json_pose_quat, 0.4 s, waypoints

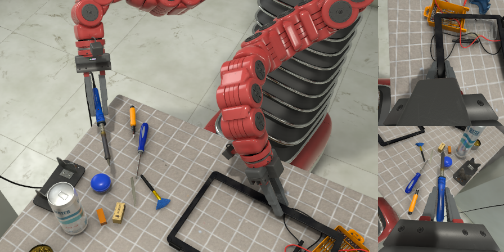R 678 -178 98, 46 46 -76, 79 -60 11, 19. L 587 301 22, 6 58 -81, 99 9 14, 20. Camera 1076 410 929, -48 -37 -80, -61 79 0
{"right": {"position": [0.678, -0.178, 0.098], "rotation": [0.105, -0.831, -0.433, -0.333], "gripper": 0.019}, "left": {"position": [0.587, 0.301, 0.022], "rotation": [0.178, -0.626, -0.716, -0.252], "gripper": 0.020}}

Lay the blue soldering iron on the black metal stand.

{"right": {"position": [0.738, -0.206, 0.097], "rotation": [0.057, -0.895, -0.286, -0.336], "gripper": 0.013}, "left": {"position": [0.587, 0.300, 0.022], "rotation": [0.177, -0.626, -0.716, -0.252], "gripper": 0.018}}
